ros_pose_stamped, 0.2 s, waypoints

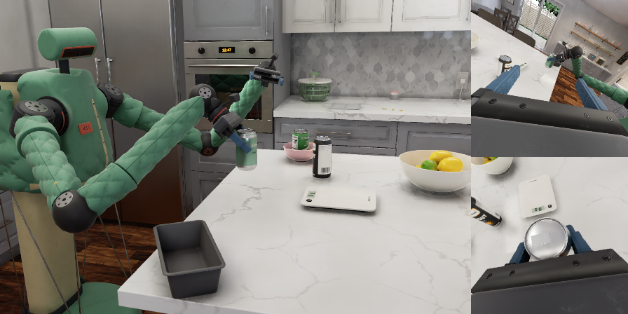R 879 -247 180, 73 -2 -68, -3 -100 0, 65. L 815 262 317, 23 -97 -7, -95 -24 22, 110. Camera 1237 -1598 552, -28 92 -28, 96 28 -2
right_pose: {position: {x: 0.8791, y: -0.2467, z: 0.1800}, orientation: {x: 0.917, y: -0.012, z: 0.399, w: 0.006}}
right_gripper: {position: 0.0647}
left_pose: {position: {x: 0.8150, y: 0.2619, z: 0.3171}, orientation: {x: 0.621, y: -0.387, z: 0.483, w: 0.481}}
left_gripper: {position: 0.1100}

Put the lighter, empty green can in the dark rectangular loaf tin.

right_pose: {position: {x: 0.8767, y: -0.3040, z: 0.1804}, orientation: {x: 0.916, y: -0.040, z: 0.398, w: 0.018}}
right_gripper: {position: 0.0618}
left_pose: {position: {x: 0.8150, y: 0.2613, z: 0.3171}, orientation: {x: 0.621, y: -0.388, z: 0.483, w: 0.480}}
